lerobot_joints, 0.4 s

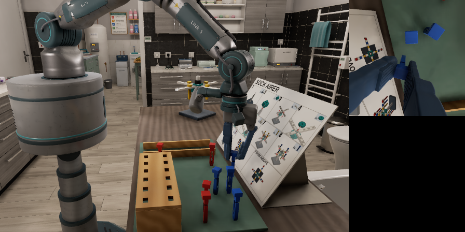R joints 58 66 67 0 47 -100, 399 -588 99, 1 0 -100, -66 75 -1, 17. Torso joints 337. Base. Camera -20 -1060 413, 43 85 -31, 89 -46 -1
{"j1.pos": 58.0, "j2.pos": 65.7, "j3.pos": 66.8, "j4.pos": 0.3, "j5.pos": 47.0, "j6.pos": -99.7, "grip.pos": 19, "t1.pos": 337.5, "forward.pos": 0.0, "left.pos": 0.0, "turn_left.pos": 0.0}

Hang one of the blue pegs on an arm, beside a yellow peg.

{"j1.pos": 58.0, "j2.pos": 64.6, "j3.pos": 66.9, "j4.pos": 0.3, "j5.pos": 48.2, "j6.pos": -99.7, "grip.pos": 0, "t1.pos": 337.5, "forward.pos": 0.0, "left.pos": 0.0, "turn_left.pos": 0.0}
